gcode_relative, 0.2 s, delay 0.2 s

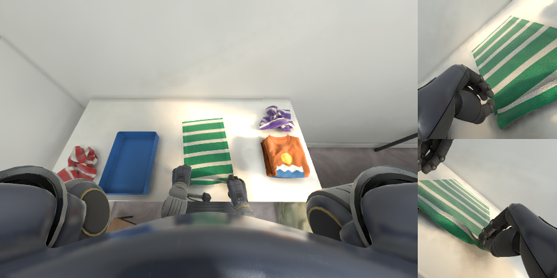R 228 -94 38, 54 11 -83, 82 16 55, 0, tips 13 43 124, 22 50 126, 4 53 126, -13 47 122, -27 49 109. L 250 96 63, 16 1 -99, -99 -3 -16, 4, tips 16 -40 122, 21 -58 124, 4 -61 124, -12 -62 122, -28 -64 109. Base. Head 0 62. Camera 94 -1 731, 47 0 -88, 0 -100 0

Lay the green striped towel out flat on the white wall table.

T1 G91 G1 X0.4 Y-0.1 Z-0.1
T2 G91 G1 X0.9 Y-0.6 Z-16.0 A-0.1 B2.6 C0.6 S11.4
T2 M100 (thumb) -1.7 18.0 6.2
T2 M100 (index) -0.1 -7.5 3.1
T2 M100 (middle) 0.0 -1.8 1.9
